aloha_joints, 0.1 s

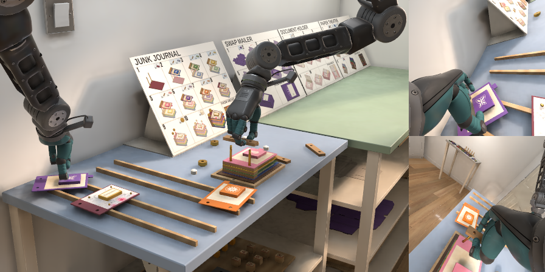R joints 0 39 -69 119 38 -52 -45, 119 -12 93, 0 0 -100, -28 96 0, 7, tips 18 31 106, 18 62 108, 7 45 63, -10 42 56. L joints 14 67 -70 95 5 -10 55, 360 346 31, 0 -1 -100, -88 47 0, 33, tips 15 -14 109, 16 -80 109, 6 -44 74, -10 -40 66. Torso joints 648. Base. Camera -704 787 496, 74 -60 -32, -63 -78 0
[0.237, 1.174, -1.222, 1.654, 0.083, -0.167, 0.956, 0.35, 0.015, -0.014, 0.109, 0.016, -0.080, 0.109, 0.006, -0.044, 0.074, -0.010, -0.040, 0.066, -0.006, 0.686, -1.211, 2.069, 0.669, -0.911, -0.787, 0.08, 0.018, 0.031, 0.106, 0.018, 0.062, 0.108, 0.007, 0.045, 0.063, -0.010, 0.042, 0.056, 0.648, 0.000, 0.000, 0.000]

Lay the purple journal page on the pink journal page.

[0.253, 1.175, -1.239, 1.644, 0.092, -0.155, 0.946, 0.35, 0.015, -0.013, 0.109, 0.016, -0.080, 0.109, 0.006, -0.044, 0.073, -0.010, -0.040, 0.066, -0.006, 0.687, -1.211, 2.069, 0.669, -0.911, -0.787, 0.00, 0.017, 0.034, 0.104, 0.019, 0.057, 0.105, 0.007, 0.045, 0.063, -0.010, 0.042, 0.056, 0.648, 0.000, 0.000, 0.000]
